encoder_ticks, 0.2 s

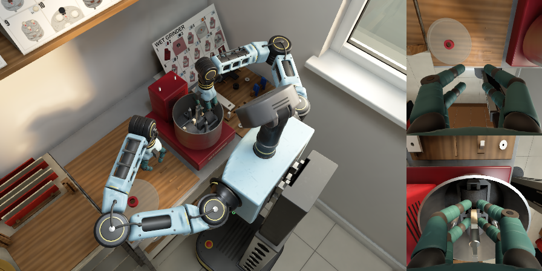R joints 95 51 -88 118 97 -93 -108, 406 -160 223, -1 2 -100, -100 9 1, 7, tips 19 -12 131, 19 11 131, -19 12 132, -19 -12 131. L joints 107 58 -89 124 -74 98 -28, 376 186 279, 0 0 -100, -9 -100 0, 31, tips 19 24 131, 19 -23 131, -19 -23 131, -19 23 131. Torso joints 754. Base. Camera -91 482 1311, 32 -41 -85, -78 -63 1
3130,2633,1048,3395,3147,991,824,7,19,-12,131,19,11,131,-19,12,132,-19,-12,131,3260,2706,1040,3459,1206,3160,1731,31,19,24,131,19,-23,131,-19,-23,131,-19,23,131,754,0,0,2048

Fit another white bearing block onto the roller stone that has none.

3127,2629,1046,3387,3153,986,815,7,19,-12,131,19,12,131,-19,1,128,-19,-2,127,3260,2706,1040,3459,1206,3160,1731,31,19,24,131,19,-24,131,-19,-24,131,-19,23,131,754,0,0,2048
